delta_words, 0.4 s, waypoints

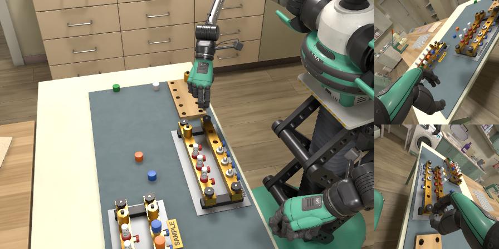R 55 836 1099, -1 100 -2, -19 -2 -98, 14, tips 15 32 124, 24 61 125, 6 62 125, -10 41 57, -21 40 53. L 231 775 550, 0 100 1, 98 0 -20, 42, tips 15 -18 124, 24 -75 126, 6 -75 125, -9 -40 66, -21 -39 60. Base. Camera 945, 0 65 76, 100 0 0

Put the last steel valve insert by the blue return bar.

R right 22 up 16 near 101 cw 15 close 14t501514495i499493498m500493497r500500500l500501498 L left 1 up 1 close 1t500500500i499501500m500500500r500500500l500500500 B500500500
